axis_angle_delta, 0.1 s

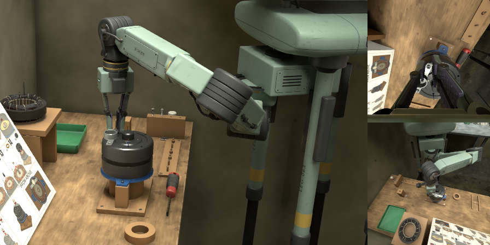R 579 -63 182, 0 0 -100, -100 4 0, 14. Base. Camera 954 1372 768, -34 -87 -36, -94 34 6

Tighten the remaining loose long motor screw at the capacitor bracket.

position: 0.3 0.0 -0.1; rotation: -0.02 -0.01 1.00 25.5
base: 0.0 0.0 0.0
